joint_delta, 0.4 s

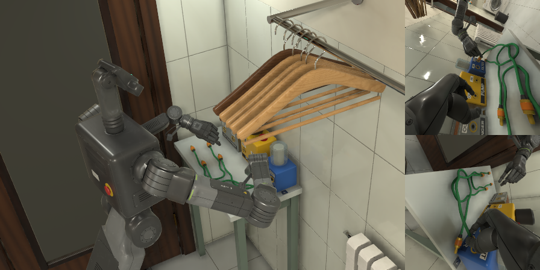R joints 57 37 -79 91 62 -42 -47, 515 -92 864, 48 -11 -87, 1 99 -12, 0, tips 15 36 124, 16 58 126, 7 45 63, -10 43 56, -22 42 51. L joints 18 32 -11 89 85 -61 -92, 514 212 906, 55 -24 -80, -7 94 -33, 18, tips 15 -23 124, 15 -70 125, 6 -44 75, -10 -40 66, -22 -39 60. Torso joints 373. Base. Camera -486 -1259 2163, 45 70 -56, 80 -59 -10

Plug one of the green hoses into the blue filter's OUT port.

R499503500503491504499500t501515495i503484494m500500500r500500500l501499501 L500500500500500500500501t500500500i500500500m500500500r500500499l500500500 B500500500
